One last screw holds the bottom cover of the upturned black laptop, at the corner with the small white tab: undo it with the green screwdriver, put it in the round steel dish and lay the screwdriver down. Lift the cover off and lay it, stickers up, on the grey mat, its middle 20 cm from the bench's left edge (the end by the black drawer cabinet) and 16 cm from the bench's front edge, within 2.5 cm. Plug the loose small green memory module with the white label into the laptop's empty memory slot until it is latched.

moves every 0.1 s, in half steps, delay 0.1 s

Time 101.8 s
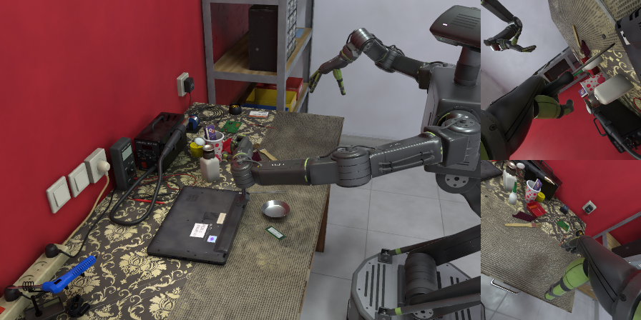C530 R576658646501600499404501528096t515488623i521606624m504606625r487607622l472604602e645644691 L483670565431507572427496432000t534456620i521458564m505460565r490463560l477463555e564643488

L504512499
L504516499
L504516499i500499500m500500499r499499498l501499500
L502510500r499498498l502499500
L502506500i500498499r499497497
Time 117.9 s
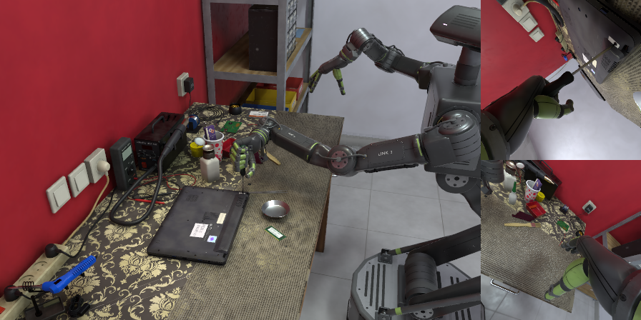C530 R576659646501600499404501528096t515488623i521606624m504606625r487607622l472604602e645645691 L499673535518508402598496518000t534456620i521458565m506460565r490463561l477463555e572668539

L492482497500526502500i499498495m500498498r500498495l501498497
L480492497500548500500m500500496r500498494l502497496
L474500499500560498500
L472500500500568500500
L465500510500584500500i501499499m499501499r500499498l501499500
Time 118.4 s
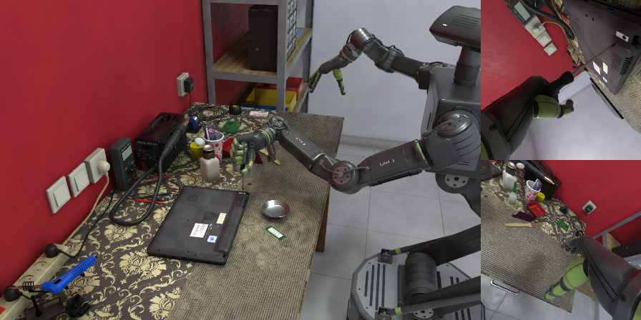C530 R576658646501600499404501528096t515488623i521606624m504606625r487607622l472604602e645645691 L492670535480507402598496479000t534456620i520458564m506459564r490463560l477463555e574682520

L458498517500600498500i502499499m498502499r499498498l500499500
L462496527500608498500r499497497
L469496534502606500500i502498497l500498498
L479498538502598500500i501498496m500500498r500498495l501498497
L487498539502590498500i500498495m501498497r501498494l501498496e496418391
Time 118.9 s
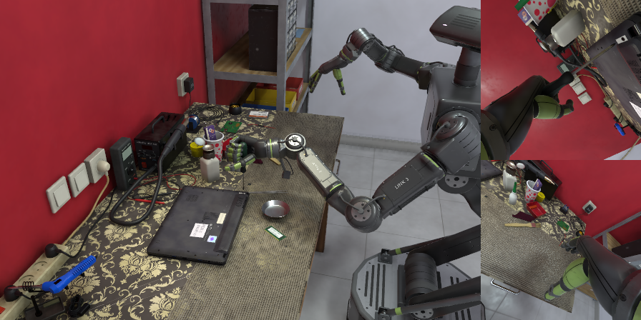C530 R576658646501600499404501528096t515488623i521606624m504606625r487607622l472604602e645645691 L480670547406507465534495406000t534456620i522458565m504461564r490463561l477463556e579683485

L492496531502578498500e483392411
L496494518502558498500i498500499m501499500r500499498l501500499
L498496512502542498500i498499499m501498501r499499497l502500499
L498494512502536498500i498499498r499498496l502499498
L499494510502534500500i499498497m501497499r499498495
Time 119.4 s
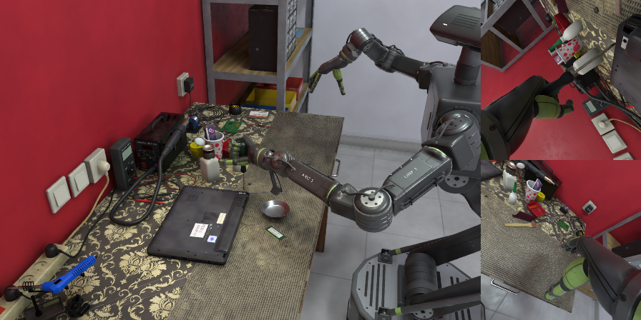C530 R576658646501600499404501528096t515488623i521606624m504606625r487607622l472604602e645645691 L479670556402507518482496402000t534456620i520458565m506459565r490463561l478463556e574656471

L499494508502534500500i500498496m501498498r500498494l501498496e479416509
L502494512500538498500i501498495m500499496e479442522
L508494519500546498500e477464535
L513498522498554498500e473482551
L515498524498558500500
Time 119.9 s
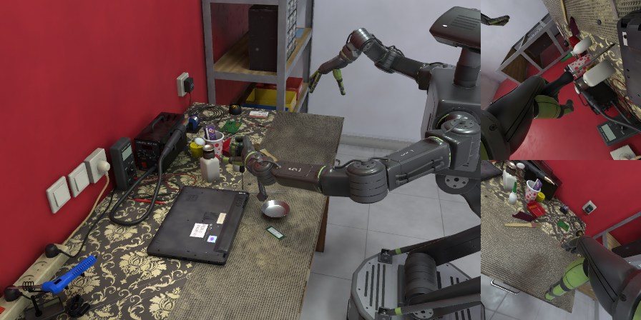C530 R576658646501600499404501528096t515488623i521606624m504606625r487607622l472604602e645644691 L481669562417507555445497417000t534456620i520458564m506459564r490463560l478463555e568643477

L513500522498550500500i501500499m499501500r500498498l500499499
L510498513500528498500i501499499m498501500r500497498
Lr500497497l500498499
Li501498497r500497496l500498498
Li500498496m500500498r500498495l500497497
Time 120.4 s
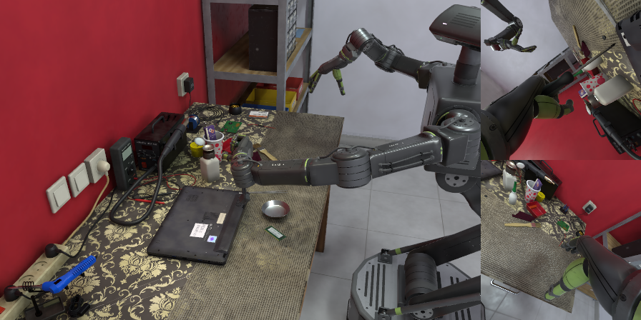C530 R576658646501600499404501528096t515488623i521606624m504606625r487607622l472604602e645644691 L483670565432508573427497432000t534456620i521458565m504460565r490462561l477463556e565644487

Li500498495m501499497r500498493l501497496
hold
L502506500i500500499m501499500r500499498l502500499
L502514500m501499500r500498498l502501499
L502516500i499499498r499497497
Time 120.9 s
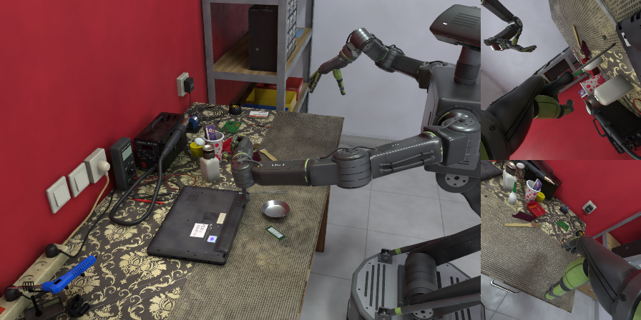C530 R576658646501600499404501528096t515488623i521606624m504606625r487607622l472604602e645644691 L483671565432507573427497432000t534456620i521459565m505460565r490463561l478463556e564645488

L502516500i499498497m501498499r499497495l502500497
L502510498i500498496m501498498r499498494l501498496
L502504498500500502500m500498497r500498493
hold
hold
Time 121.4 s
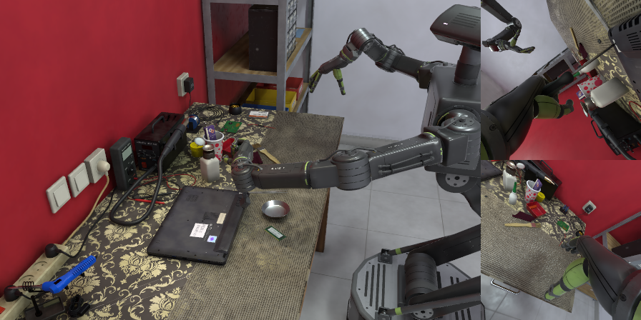C530 R576658646501600499404501528096t515488623i521606624m504606625r487607622l472604602e645644691 L483673565432507573427497432000t534456620i520458564m506459564r490463560l478463555e564646489

L495508493502484500500
L491508489502466502500i501500499m499501500r500498499l500499500
L489508478500450502500i501499498m499501499r500497498l500498499
L487508472502438502500m499501499
L493508473501444504500i500498497m499501498r501497496l501497497
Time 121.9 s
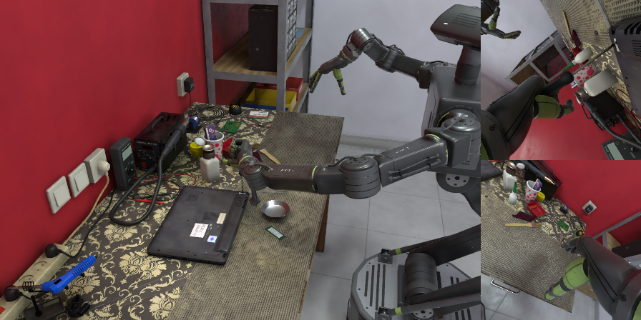C530 R576658646501600499404501528096t515488623i521606624m504606625r487607622l472604602e645644691 L479673560409507540460498409000t534456620i521458565m505460565r490462561l477463556e569647476

L499510478499456504500i500498496m500500497r501498494
L500510482500462502500i500498495r501498493l501498496
L500510482500462502500
L501510480500460502500
L501510476500458502500i500499499m501498500r499499498l501500499
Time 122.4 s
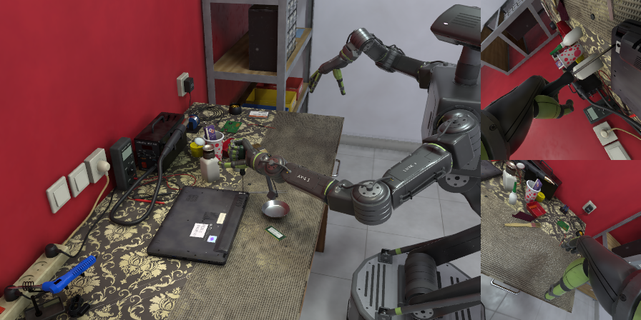C530 R576658646501600499404501528096t515488623i521606624m504606625r487607622l472604602e645644691 L478673555401508509491497400000t534456620i521458564m505461564r491463560l477463555e576664472

L501510474499456504500m501497501r498498498e527602538
L504510472499446504500m501496501r498497497l502500499
L508508467498434504500i500498497m501497499l502499498
L513508463498428504500i500498496m500498498r500498495l502498497
L516508466497426506500i501498495m499500496r501498494l501497496
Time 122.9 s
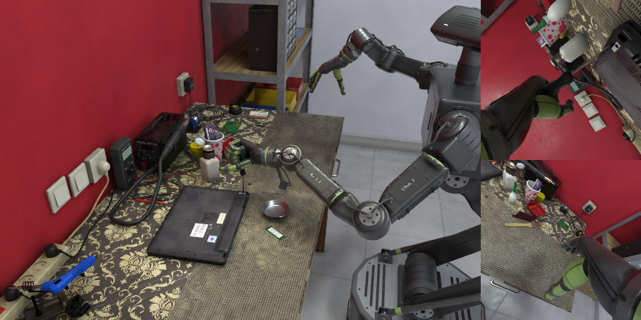C530 R576658646501600499404501528096t515488623i521606624m504606625r487607622l472604602e645645691 L480673545409509459541496409000t534456620i520458565m506458565r489463561l478463556e581686489

L522508469497426506500
L526508471498426504500
L528508473496426503500i500500499m500502499r500499498l500499499
L531508478496426503500i499500499m500503499r500498497l500499498e481478588
L532508484494426503500i499499499r500497496l500499498e475462584
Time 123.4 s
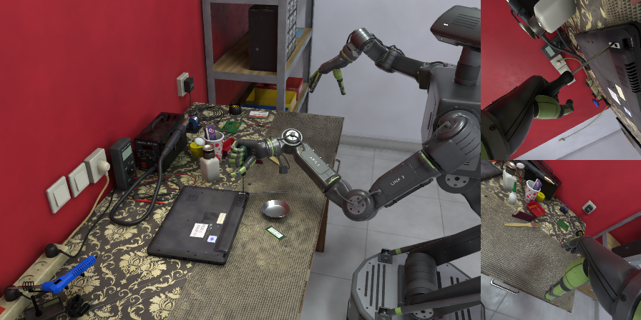C530 R576658646501600499404501528096t515488623i521606624m504606625r487607622l472604602e645645691 L489674536461510408592497461000t534456620i520459565m505461565r490463561l477463555e579689515

L532506486494428503500i499498498r500498495l500498497
L534506490494432501500i500498497m500499498r500498494l501498496
L531508494494438501500i500498496m500498498r500498493l502498495
L527502495494448501500e483426568
L519490496494464499500e487434543
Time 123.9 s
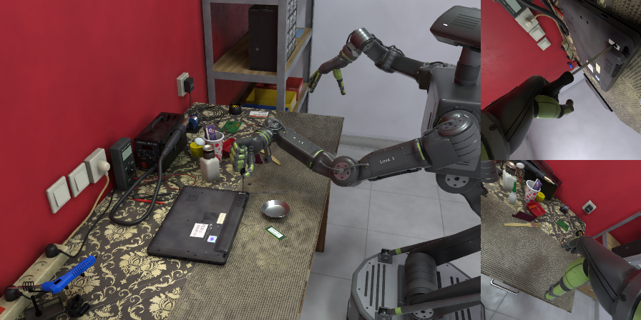C530 R576658646501600499404501528096t515488623i521606624m504606625r487607622l472604602e645645691 L498674535511509401599496511000t534456620i520458564m505461564r490463560l477463554e573673537

L509480495i501500499m500498500r500498498l501499500e488462515
L501474494496502501500i502499499m500497501r500497498e494496487
L495478495498520502500i502499498r499496498
L484490498498542500500i502498497m500497499r499497496l501498499
L476498501500558500500i501498495m500498497r499498495l501498497
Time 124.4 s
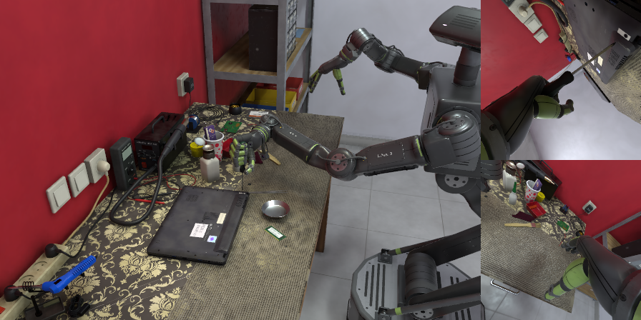C530 R576658646501600499404501528096t515488623i521606624m504606625r487607622l472604602e645645691 L496670535501507400600496501000t534456620i522458565m505459565r490462561l477463556e572675531

L472500500500564500500i499498495m500499496r500498493l500498496
L465500506500578500500
L458500515500598500500i498500499m500502499r501500498l501500499e523536364
L461498525500606500500r501499497l502500498e523512352
L467496534500606498500i499499499m500502499r500498496
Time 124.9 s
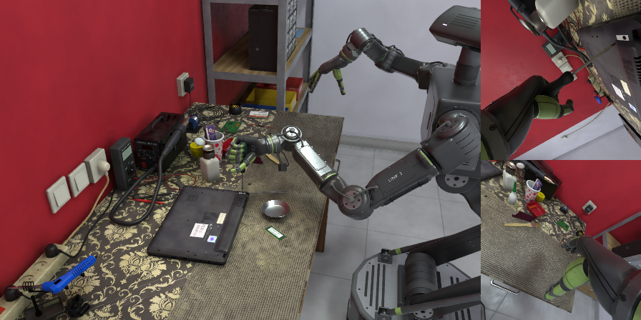C530 R576658646501600499404501528096t515488623i521606624m504606625r487607622l472604602e645645691 L483670540429506429570496429000t534456620i520459565m505460565r490463561l477463556e577686499

L477498537500602498500i500498498m500501498l502499497
L485496538502594498500i501497497r500498495l501498496e500426385
L489496537502584498500i501498496m500498497r500498494e486396407
L495494526502566498500
L498494514504550499500
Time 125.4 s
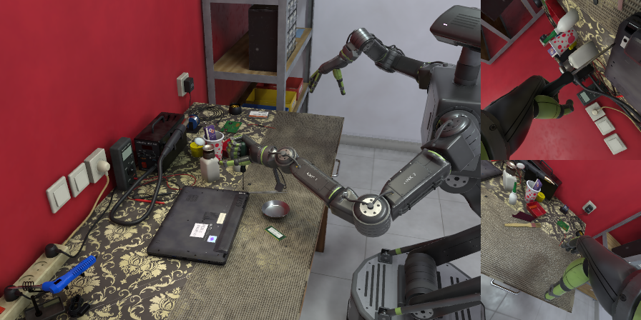C530 R576658646501600499404501528096t515488623i521606624m504606625r487607622l472604602e645645691 L479670554400506502497495400000t534456620i521458564m505460564r490463560l478463555e576667473

L500494512504542499500i500500499m500499501r500498499l500499500
L499494510502540498500m500498501r499497498
L498492512500540498500i500499498l500498499e474420517
L502492514500544500500i500498496m500498499r499497496l500498497e476448529
L511498522500552498500m500498498r500498494l501497496e474468543
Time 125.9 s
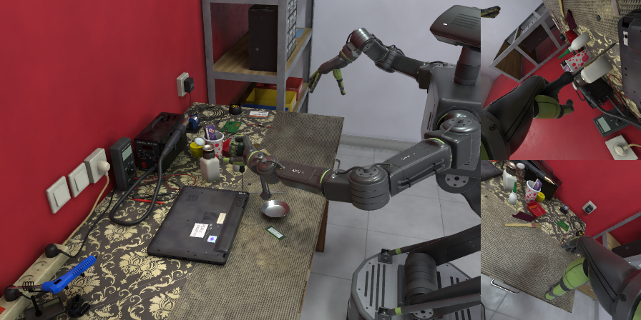C530 R576658646501600499404501528096t515488623i521606624m504606625r487607622l472604602e645644691 L479670560409506541458496409000t534456620i521458565m505459565r490462561l477462556e571646474

L513494522500556498500i500498495m500499496r501498493l501498495
L515496524498556500500
L510496517498540500500i500500499m500501499r500499498l501500499
Ll502500500
Li501499499r499498497
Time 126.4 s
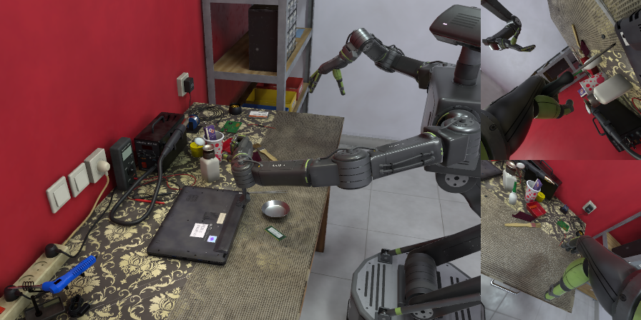C530 R576659646501600499404501528096t515488623i521606624m504606625r487607622l472604602e645644691 L483670565432507573427496432000t534456620i520459565m505460565r490463561l477463555e564644488

L504496499i501498497
Lm500499498r500498495l501498497
Li500498496r500498494
hold
L502504502502500500500
L502514500
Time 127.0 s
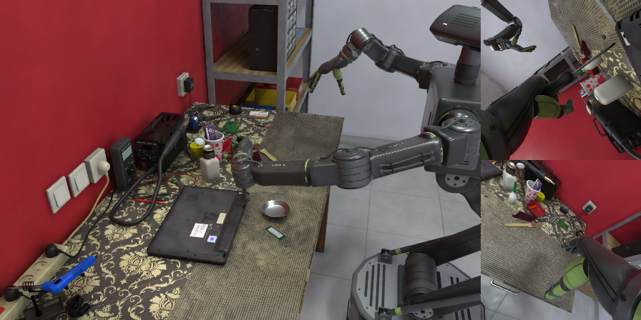C530 R576658646501600499404501528096t515488623i521606624m504606625r487607622l472604602e645644691 L483670565431506572427497431000t534456620i521458564m505460564r490463560l478463555e564645488

L502518498
L502514498
L502506500
hold
hold
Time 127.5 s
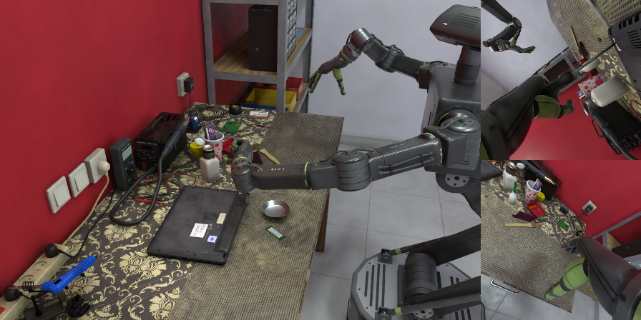C530 R576658646501600499404501528096t515488623i521606624m504606625r487607622l472604602e645644691 L483673565431506572427497431000t534456620i521458564m505460564r490463560l478463555e564647489

L497506494500484502500
L492508487500468502500
L491508477502452502500
L489508472502440502500i500500499m500500499r500498498l500499499
L493510473500444502500i499499498m500499499r500497497l500499498
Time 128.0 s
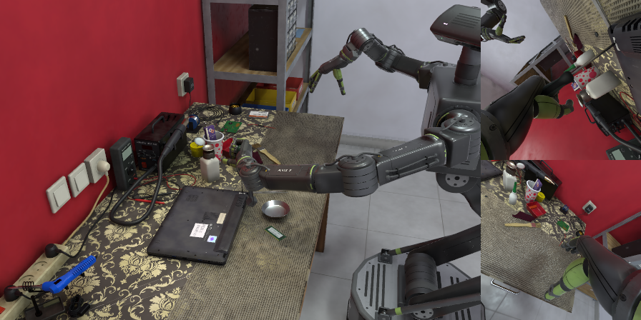C530 R576658646501600499404501528096t515488623i521606624m504606625r487607622l472604602e645644691 L479673561411507546454497411000t534456620i521458564m505460564r490463560l477463555e570647476

L497510477500456502500l500499497
L498510482500460502500i500498496m500499498r501497496l501498496
L500510482500462502500r501497495
L501510480499462504500m500499497r501498494l502497496
L501510478499460504500
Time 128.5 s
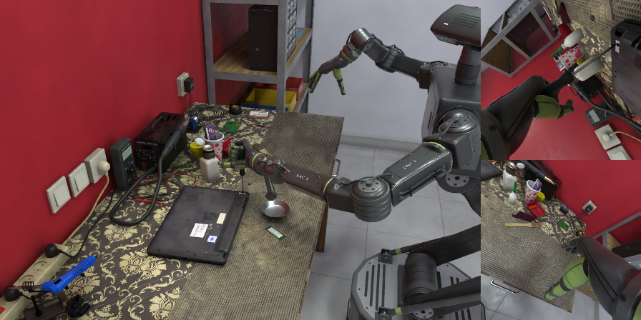C530 R576658646501600499404501528096t515488623i521606624m504606625r487607622l472604602e645644691 L478673555401507510489497401000t534456620i520458564m505460564r491463560l477463555e576664472

L501510476499458504500
L504510472499448504500i501500499m501500500r499499498l501500500e529606558
L506510467499436504500i501499498r498498497e524600578
L510510465499430504500
L516508468498430504500i500498497m499499499r499498495l500499498
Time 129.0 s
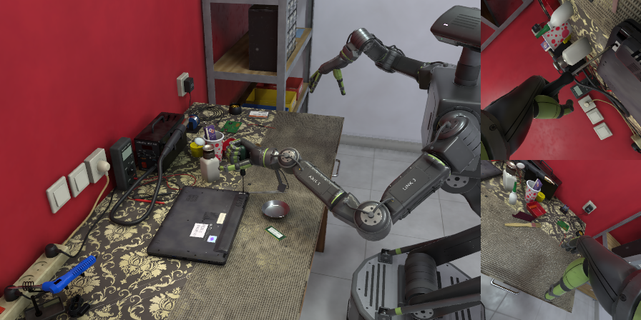C530 R576658646501600499404501528096t515488623i521606624m504606625r487607622l472604602e645645691 L479673545408508462538497408000t534456620i521458565m506460565r489463561l477463556e581687488

L520508470498430504500i500498496m499499498l500498497
L524508473498430504500i500498495m498499497r501498494l501497496
L527506475498430504500
L529506479496430503500
L528506483496430503500i500499500m502500500r500498498l502500499
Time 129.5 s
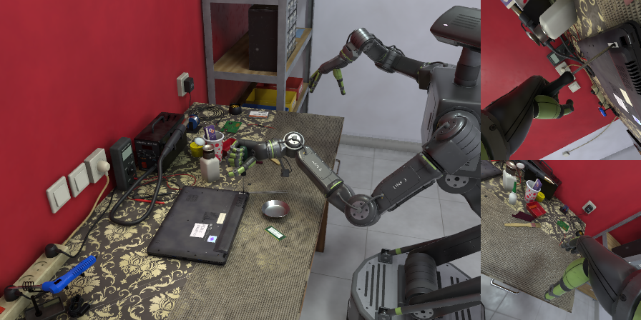C530 R576658646501600499404501528096t515488623i521606624m504606625r487607622l472604602e645645691 L486674537443509418582496443000t534456620i521458564m504460564r490463560l477463555e580691514

L530506486496432503500i500499499m503500500r500497497
L534506490496432503500m503499500
L531506494496434501500i500498497m502499498l502499497
L527506497496446501500i500498496m500499498r500498495l502498496e476428563
L522506499496456501500m498499497r500498494l501498496e478428550
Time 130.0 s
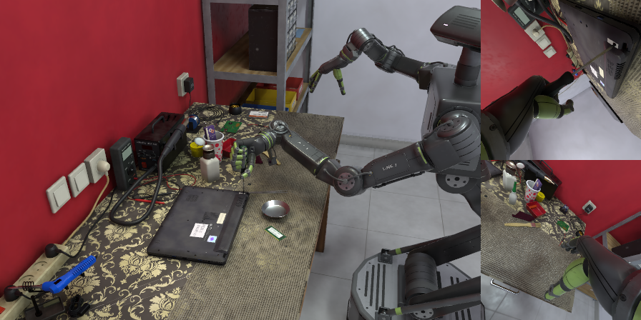C530 R576658646501600499404501528096t515488623i521606624m504606625r487607622l472604602e645645691 L496674535500509400600496500000t534457620i521458565m507460565r490463561l478463555e575677535

L518506498496460501500e483418554
L516504498496470501500e490430549
L511500495496484501500i500500499m499500500r500499498l501499500e497462524
L505498495i501499498r500498497e497486506
Li501499497m499500499r500497496l500499499
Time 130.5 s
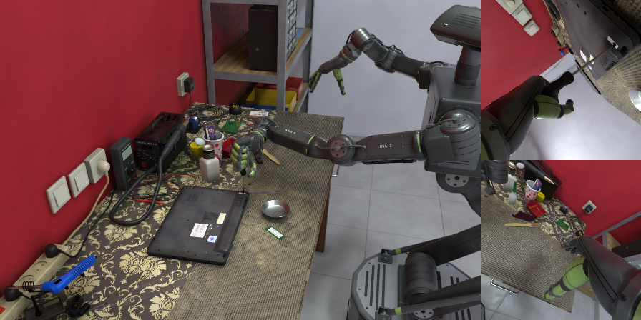C530 R576659646501600499404501528096t515488623i521606624m504606625r487607622l472604602e645645691 L500674536524508403597496524000t534457620i520459565m505460565r490463560l477463555e572663543

L503496494i501498496m499499498l500499498
Lm500499497r500498495l500499496
L502494496i499498496m501498497r500498494l501499496
hold
L503492494i499499499m501500500r500499498l502499500e495492495
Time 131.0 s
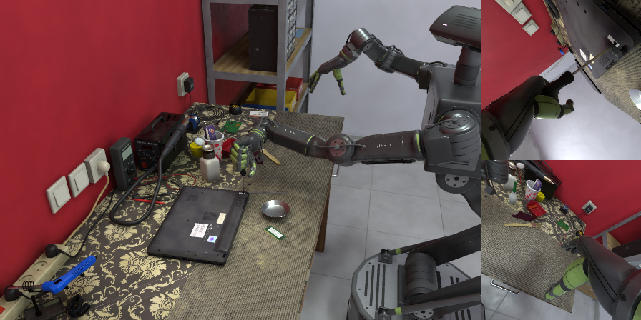C530 R576658646501600499404501528096t515488623i521606624m504606625r487607622l472604602e645645691 L500673535525507403597496524000t534456620i520458564m505460564r490463560l477463555e572663543

Li500499499r500498498e495492493
L502492496r500497497l503498499
L502492498i501499497m499500499r500497495
L502492498i501498496m499499498r499498494l502498496
L502490498i501498495m499499497r499498493l501498495e497490496
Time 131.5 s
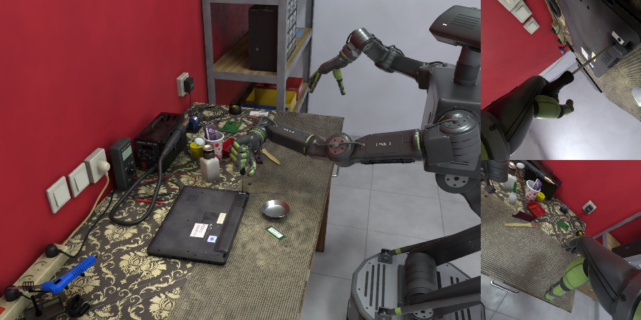C530 R576658646501600499404501528096t515488623i521606624m504606625r487607622l472604602e645645691 L500672535525506403597497525000t534456620i521458565m505460565r490463560l478463556e571662542

L502488496e493490493
L503488494e495492493
L502490498i499500499m501500500r501498498l500499500
Li498499499l499499500
Lm502499500r501497497
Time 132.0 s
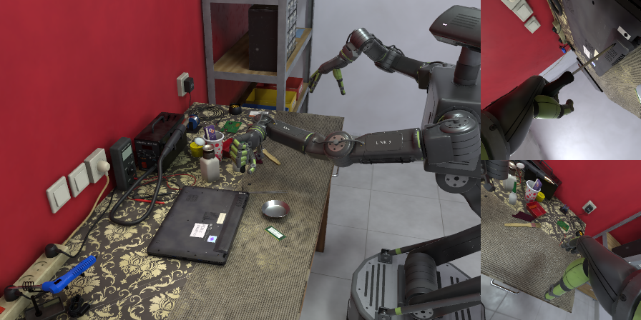C530 R576658646501600499404501528096t515488623i521606624m504606625r487607622l472604602e645645691 L500670535525506403597497525000t534456620i520458565m506460565r490463561l477463556e570660541

Li499498498m501499499l499498498
Li500498496m500498498r500498495l500498497
Li502498496m499499497r499498494l502498496
L502498496
L503498494i501500499m499501499r499499498l502500499
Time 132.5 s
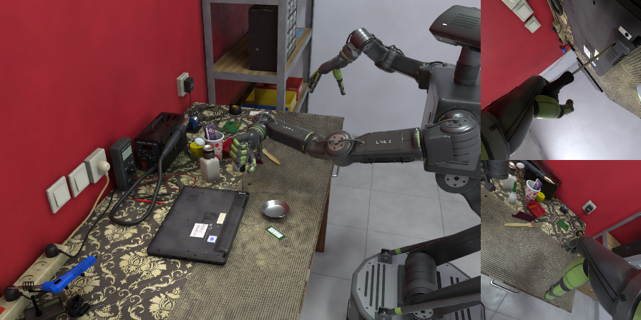C530 R576658646501600499404501528096t515488623i521606624m504606625r487607622l472604602e645645691 L500670535525506403597497525000t534456620i521458564m506460564r490463560l477462555e570661541

Li500500498r500499497l503500499
Li500500497r500498496
Li500499496m500499498l502499498
Li500498496r500498494l501498497
L501498496500504500500i500498495m500498497l500498496
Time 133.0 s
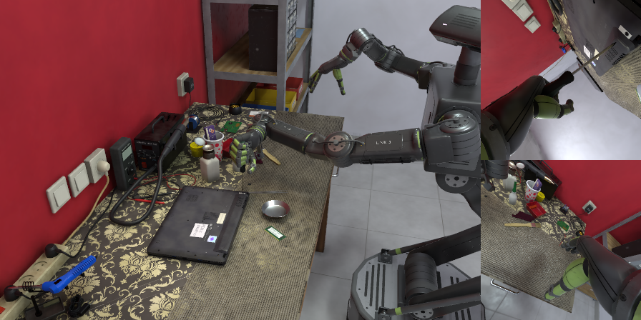C530 R576658646501600499404501528096t515488623i521606624m504606625r487607622l472604602e645645691 L500670535524506403597497524000t534456620i521458564m505460564r490463560l478463555e570661540

L494498497502518500500
L486500496502534500500
L482500496500542500500
L482498498500544500500
L482498498500544500500
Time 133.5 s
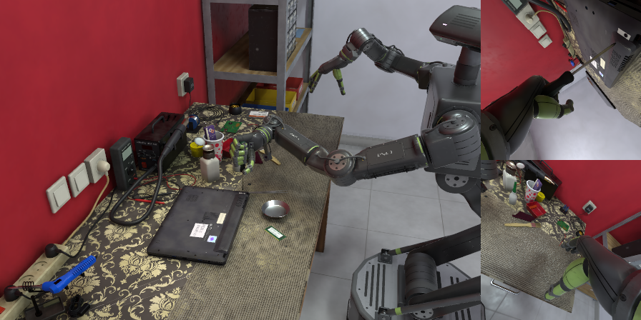C530 R576658646501600499404501528096t515488623i521606624m504606625r487607622l472604602e645645691 L495670535494507400600497494000t534456620i521459564m505460564r490463560l477463555e569671524

L473500503500560500500
L463500509500582500500e512526376
L462498515500594500500
L467498522500596500500
L470498528500596498500e522470372
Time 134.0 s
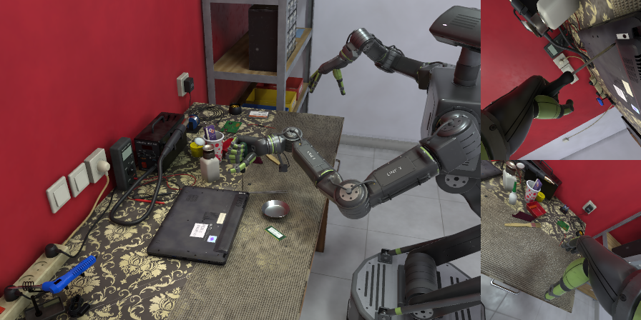C530 R576658646501600499404501528096t515488623i521606624m504606625r487607622l472604602e645645691 L482670541422506437563496422000t534456620i521459564m505460564r490463560l477463555e573677492

L478498531500590498500e520454390
L486498532502584498500i500499500m501500500r500498498l501499500e517452415
L490498535502582498500i500498500r500497498e510446437
L494498533502578498500i500497499e498428455
L498494532502576498500m500499499r499497496l501499498
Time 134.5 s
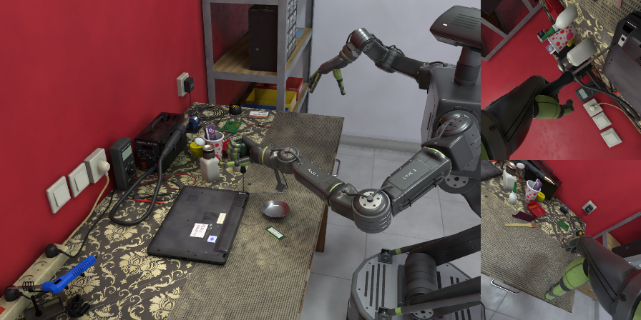C530 R576658646501600499404501528096t515488623i521606624m504606625r487607622l472604602e645645691 L479670554401506509491496400000t534456620i520457565m506460565r490462561l477463556e576662471

L500494528502574498500i501498496m499499498r499498495l502498497
L503492523502568500500i501498495m498499497r499498494l502498496
L509494521500562498500
L511494522500560498500i500501498m500500499r501499497l500500498
L511494522500556500500i499501498m502500499r501498496
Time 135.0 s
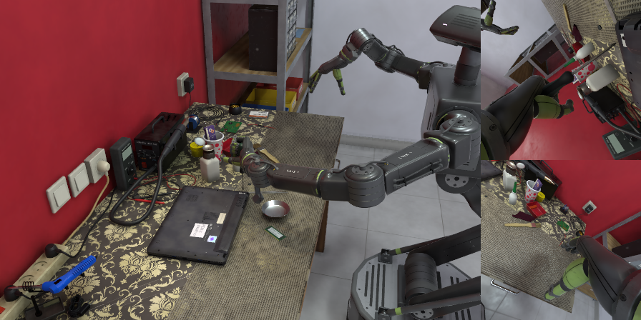C530 R576658646501600499404501528096t515488623i521606624m504606625r487607622l472604602e645645691 L481670562420505560440497420000t534456620i521458564m505460564r490463560l477463555e568648478

L508496515498538500500i499500497l499499498
Li499499496m502499498r500497495l500499497
L502494502500502500500i500498496l501498497
Lm500498498r500498494l502498497
hold
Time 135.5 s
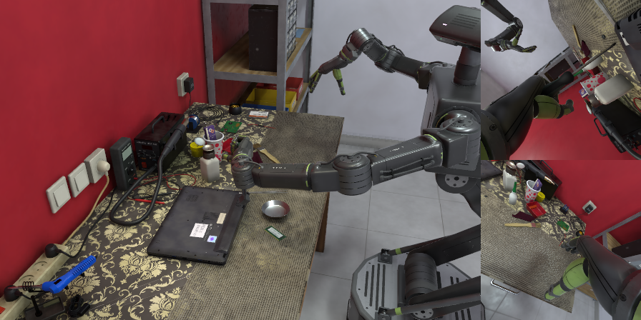C530 R576658646501600499404501528096t515488623i521606624m504606625r487607622l472604602e645645691 L483670565432506573427496432000t534456620i520458564m507460564r491463560l477463555e565648486

hold
Li501499499m498500500r499498498l501499500
L500496502m497500500r499497498
Li502498498m497500499r499497497l501499499
Lr499497496l501499498
Li501498496m501499497r499498494l501499496
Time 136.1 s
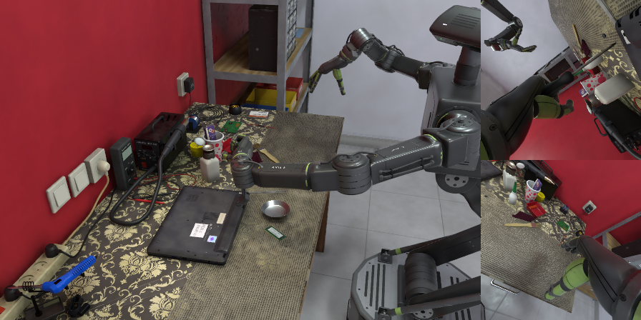C530 R576658646501600499404501528096t515488623i521606624m504606625r487607622l472604602e645645691 L483669565431506573427496432000t534456620i522458565m503460565r490462561l477463556e565648487

Li499498496m503499497r500498493l501499495
L502500500
L504510501
L506516499i500500499m500499500r501498499l501499500
L504516499i500500498r501498498l501498501
